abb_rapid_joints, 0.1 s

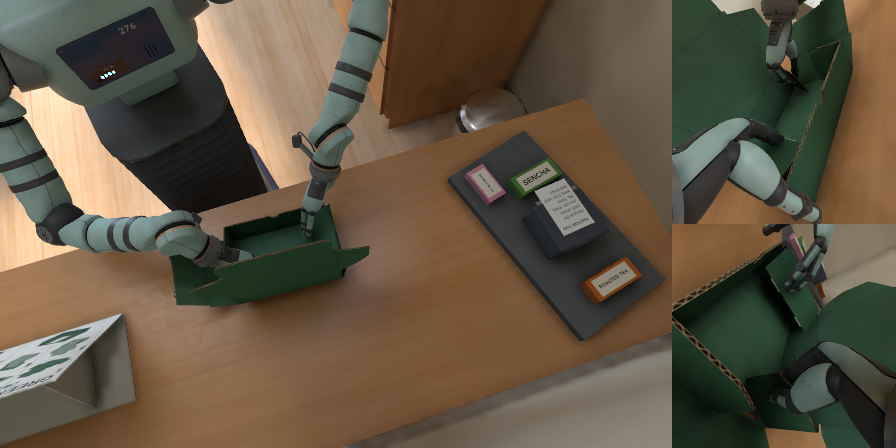R joints 44 19 -38 94 51 -82 14, 536 -15 49, 26 -15 -95, 54 84 2, 0, tips 13 34 104, 16 44 105, 5 43 105. L joints 87 70 -105 108 81 -22 23, 487 186 66, -1 -3 -100, -67 75 -2, 81, tips 13 6 104, 18 -89 104, 3 -96 104. Torso joints 248. Base. Camera 842 67 983, -31 15 -94, 51 86 -3
T_ROB_R: MoveAbsJ [44.5,18.9,-37.5,94.1,50.7,-81.5,13.8], vmax, fine, tool0;
T_ROB_R: g_MoveTo 0.0;
T_ROB_R: Set_thumb [13.0,34.3,103.7];
T_ROB_R: Set_index [16.3,44.4,104.9];
T_ROB_R: Set_middle [5.3,42.6,105.0];
T_ROB_L: MoveAbsJ [86.9,69.7,-104.7,108.1,81.2,-21.8,23.3], vmax, fine, tool0;
T_ROB_L: g_MoveTo 80.6;
T_ROB_L: Set_thumb [12.8,6.2,104.4];
T_ROB_L: Set_index [17.8,-89.0,103.9];
T_ROB_L: Set_middle [2.6,-96.5,104.1];
Set_torso [248.5];
Set_base [0.0,0.0,0.0];

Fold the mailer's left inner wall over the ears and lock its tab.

T_ROB_R: MoveAbsJ [44.5,18.9,-37.5,93.5,50.9,-81.1,13.3], vmax, fine, tool0;
T_ROB_R: Set_thumb [15.5,61.7,88.9];
T_ROB_R: Set_index [16.0,26.3,95.5];
T_ROB_R: Set_middle [4.4,34.2,100.6];
T_ROB_L: MoveAbsJ [87.8,69.2,-105.9,105.3,97.6,-20.4,3.2], vmax, fine, tool0;
T_ROB_L: Set_thumb [13.1,6.3,104.1];
T_ROB_L: Set_index [17.8,-88.6,104.0];
T_ROB_L: Set_middle [2.6,-92.5,105.1];
Set_base [0.0,0.1,0.0];
